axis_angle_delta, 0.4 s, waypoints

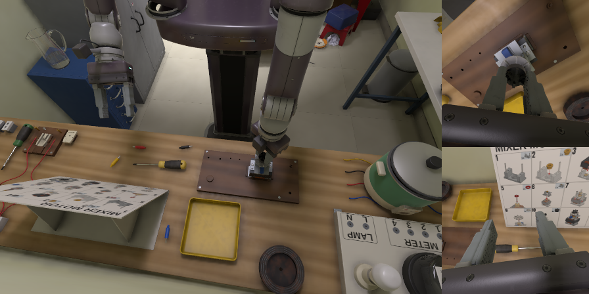R 422 -244 301, 76 14 -64, 18 -98 0, 58. L 419 154 152, 1 0 -100, 71 71 1, 28. Base. Camera 739 89 738, -49 -10 -87, -14 99 -4

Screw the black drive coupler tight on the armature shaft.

right position: 0.0 0.0 0.0; rotation: -0.53 0.85 0.02 0.1
left position: -0.2 0.1 -1.2; rotation: 0.01 0.01 -1.00 51.0; gripper: 0.0
